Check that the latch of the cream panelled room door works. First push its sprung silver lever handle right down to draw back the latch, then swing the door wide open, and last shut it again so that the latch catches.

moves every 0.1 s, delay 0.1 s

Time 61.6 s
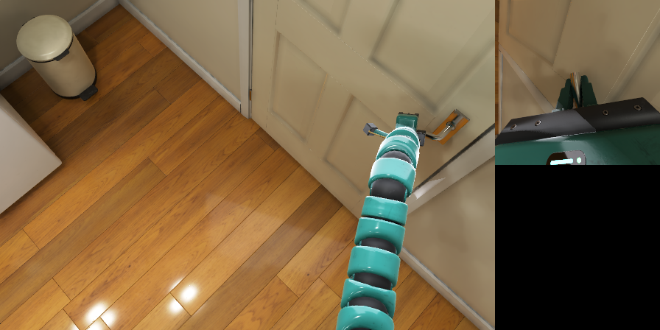C569 R611767380542569558499436577016e567720289

R507503500
R507503500499499500500
R506503500499499500500
R507503500
hold
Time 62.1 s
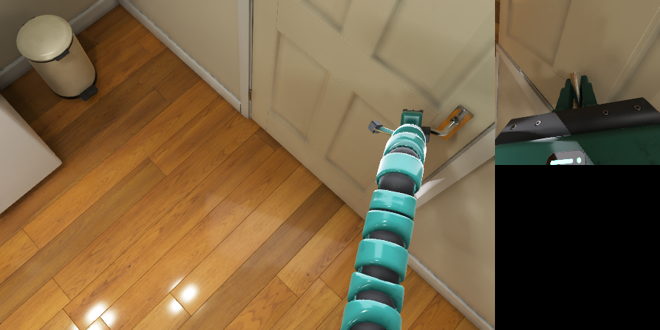C569 R613766382540569560497435576016e570717291

hold
R504500501502500503500
R501496504507500508500
R499493505510500511500
R498491505512501512500
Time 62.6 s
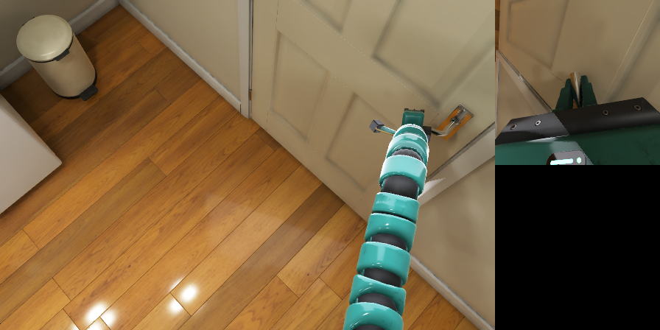C569 R612765383536568564500432573016e571719289

R498490505512501512500
R498490505512500513500
R499490504512500513500
R500490503511500512500
R500490503511500512500
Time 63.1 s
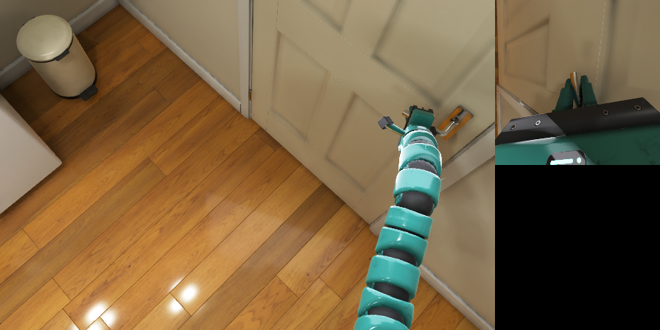C569 R609758386521559578517419556016e577723283

R500489503512500513500
R500488503512501513500
R501490502511501511500
R500495499506501507500
R498497497504502504500
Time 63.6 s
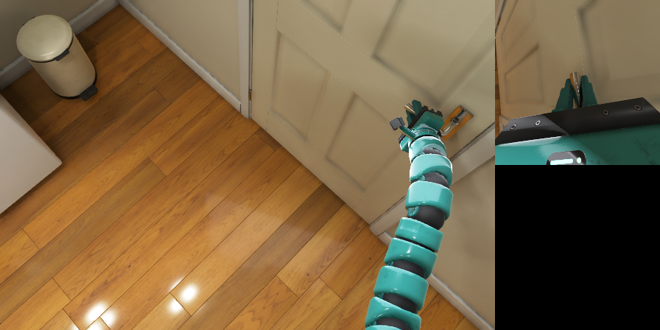C569 R608752387510546588534415540016e581727278

R496497496
R494497494503503503500
hold
hold
hold
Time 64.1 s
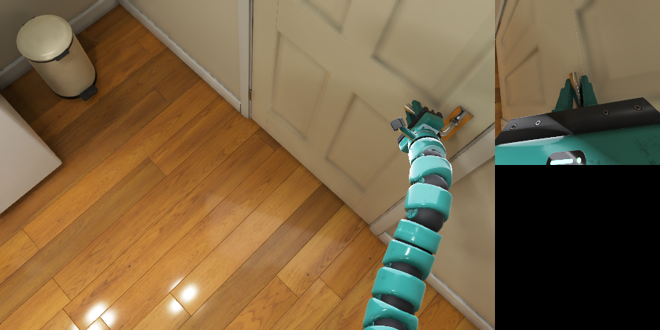C569 R608752386510545589535415539016e580728277

R499497498503501502500
R501497500503500502534
R501497500
hold
hold
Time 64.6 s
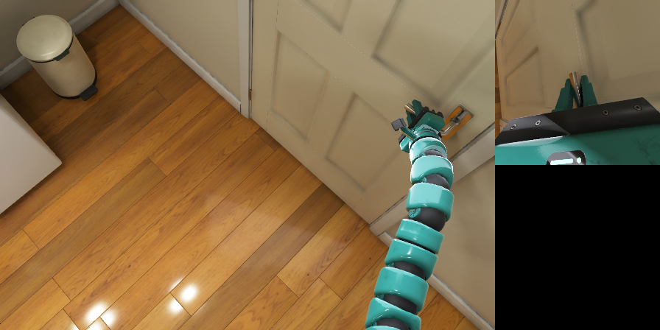C569 R608752387510545589535415539016e581727277

hold
hold
R496499498
R495493485
R493486470
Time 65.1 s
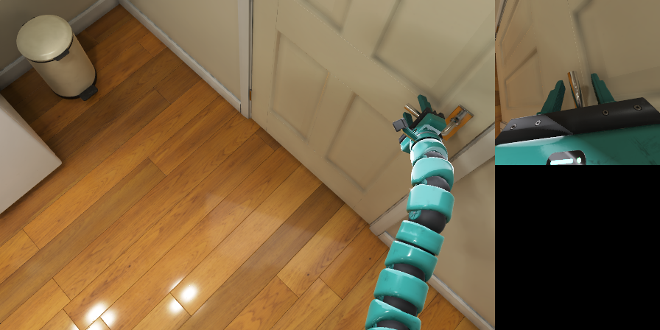C569 R609751386510543590537415537050e581728277

R491480460e479512476
R488480456e471507477
R488476450e469507476
R488478450500500500540e474509476
R487483460499500500540
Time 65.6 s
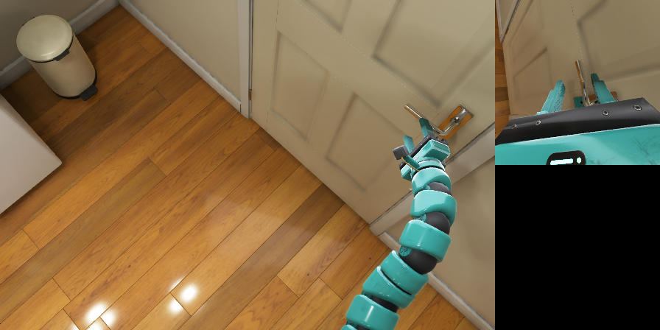C569 R603742364510543590537415537050e569735265

R490488468499500500540
R494492481500500500540
R497496493500500500540
R497499499500499500528
hold
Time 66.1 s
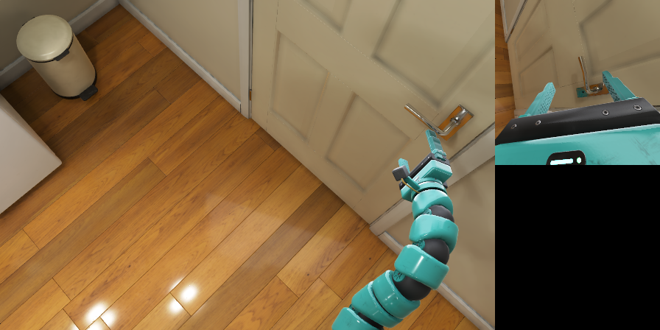C569 R600737352510543590537415537090e562737258

hold
hold
hold
hold
hold
hold
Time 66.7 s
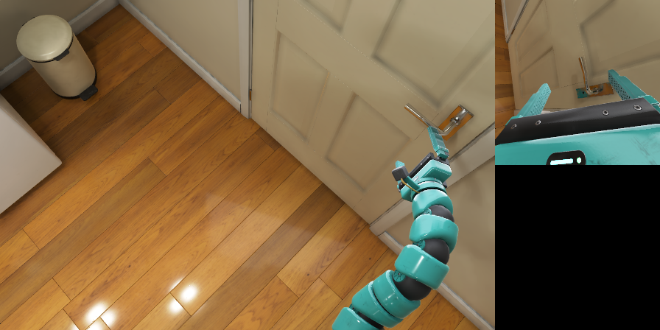C569 R600737352509543590537415537110e562737258

hold
hold
R499498499
hold
hold
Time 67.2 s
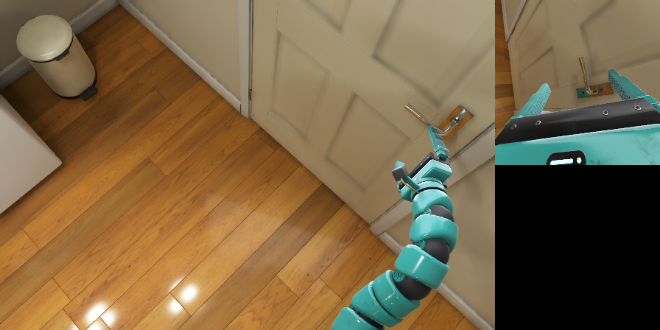C569 R600737352510543590537415537110e562737258

hold
hold
hold
hold
hold
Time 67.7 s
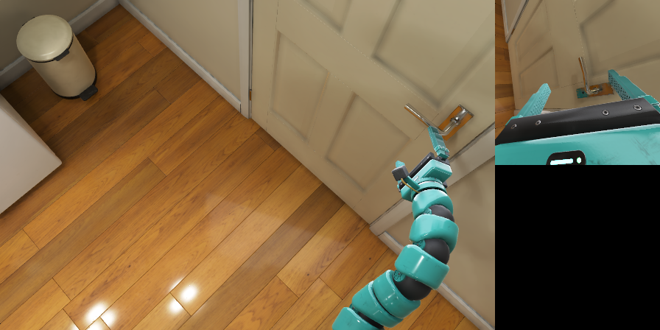C569 R600737352510543590537415537110e562737258

done
